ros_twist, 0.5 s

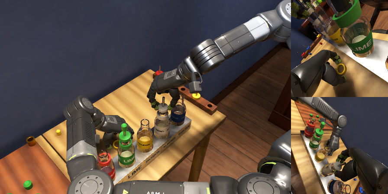R 422 154 185, 1 0 -100, 73 68 1, 25, tips 14 25 124, 24 65 125, 6 65 125, -10 42 56, -22 42 51. L 489 291 15, -1 0 -100, 22 98 0, 49, tips 15 -15 124, 23 -79 126, 6 -79 125, -10 -40 66, -22 -39 59. Base. Camera -27 530 775, 60 -41 -69, -56 -83 0

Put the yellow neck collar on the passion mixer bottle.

right_twist: {linear: {x: -0.002, y: -0.001, z: 0.002}, angular: {x: 0.00, y: 0.00, z: 0.00}}
right_gripper: {position: 0.012}
right_thumb: {thumb_x: -0.003, thumb_y: -0.043, thumb_z: 0.014}
right_index: {index_x: 0.004, index_y: 0.022, index_z: 0.005}
right_middle: {middle_x: -0.001, middle_y: 0.021, middle_z: 0.007}
right_ring: {ring_x: 0.000, ring_y: 0.000, ring_z: 0.000}
right_little: {little_x: 0.000, little_y: 0.000, little_z: 0.000}
left_twist: {linear: {x: 0.000, y: 0.000, z: -0.002}, angular: {x: 0.00, y: 0.00, z: 0.00}}
left_gripper: {position: 0.031}
left_thumb: {thumb_x: 0.000, thumb_y: -0.022, thumb_z: 0.000}
left_index: {index_x: 0.000, index_y: 0.023, index_z: 0.000}
left_middle: {middle_x: 0.000, middle_y: 0.021, middle_z: 0.000}
left_ring: {ring_x: 0.000, ring_y: 0.000, ring_z: 0.000}
left_little: {little_x: 0.000, little_y: 0.000, little_z: 0.000}
cmd_vel: {linear: {x: 0.000, y: 0.000}, angular: {z: 0.000}}
